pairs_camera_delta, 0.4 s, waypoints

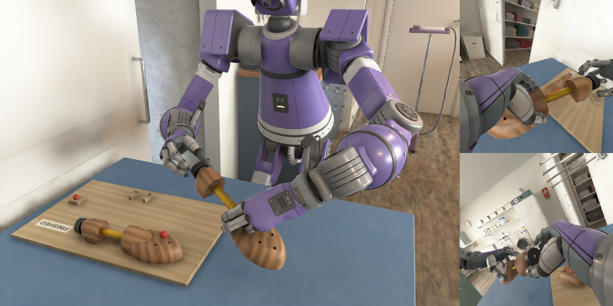R -72 32 819, 61 61 -51, -66 4 -75, 53, tips 15 13 124, 23 81 125, 6 81 125, -10 40 65. L 24 126 737, -41 40 82, 80 -28 53, 55, tips 14 -11 124, 24 -80 125, 6 -82 126, -10 -43 55. Base. Camera 559, -1 -91 -41

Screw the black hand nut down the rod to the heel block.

R: position x=-1 y=+0 z=+2 rotation rx=-29.2 ry=-29.7 rz=+24.5 grip=+3 thumb thumb_x=+0 thumb_y=-1 thumb_z=+0 index index_x=+0 index_y=+2 index_z=+0 middle middle_x=+0 middle_y=+2 middle_z=+0 ring ring_x=+0 ring_y=+0 ring_z=+0 | L: position x=+0 y=-1 z=+0 rotation rx=+0.0 ry=-0.3 rz=-0.1 grip=-15 thumb thumb_x=+8 thumb_y=-56 thumb_z=-22 index index_x=-4 index_y=+32 index_z=-8 middle middle_x=-1 middle_y=+27 middle_z=-8 ring ring_x=+0 ring_y=+1 ring_z=+1 | base forward=+0 left=+0 turn_left=+0.0
